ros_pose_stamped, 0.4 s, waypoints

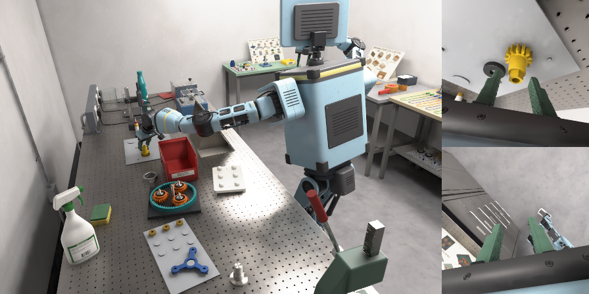R 367 -250 365, 19 -1 -98, -69 -72 -12, 41. L 555 717 67, 46 15 -88, -33 95 -1, 44. Base. Camera -991 1171 833, 76 -46 -46, -54 -84 -5
right_pose: {position: {x: 0.3673, y: -0.2500, z: 0.3654}, orientation: {x: -0.922, y: 0.376, z: -0.089, w: 0.029}}
right_gripper: {position: 0.0413}
left_pose: {position: {x: 0.5550, y: 0.7168, z: 0.0670}, orientation: {x: -0.161, y: 0.956, z: 0.037, w: 0.244}}
left_gripper: {position: 0.0441}
base: {forward: 0.0000, left: 0.0000, turn_left: 0.000}

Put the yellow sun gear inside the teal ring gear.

right_pose: {position: {x: 0.3676, y: -0.2504, z: 0.3651}, orientation: {x: -0.920, y: 0.380, z: -0.090, w: 0.027}}
left_pose: {position: {x: 0.5550, y: 0.7168, z: 0.0530}, orientation: {x: -0.160, y: 0.955, z: 0.038, w: 0.245}}
base: {forward: 0.0002, left: 0.0000, turn_left: 0.000}
